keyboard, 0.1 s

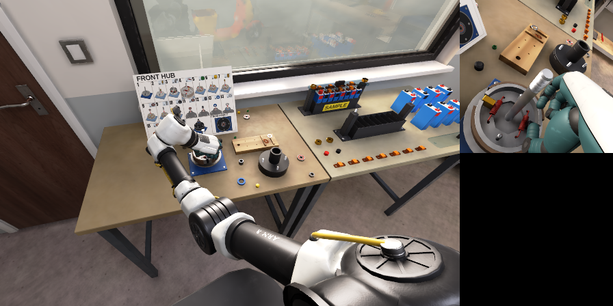R -81 575 532, -5 99 16, 96 0 28, 12, tips 17 27 107, 18 66 108, 6 43 74, -10 40 66, -21 39 59. Base. Head -27 46. Camera 653, 0 73 68, 100 -1 0

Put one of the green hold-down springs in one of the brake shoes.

> d13 r3 k1 q5 x5 thumb 0 2 -2 index 1 -3 -2 ring 0 0 -2 little 0 0 -1
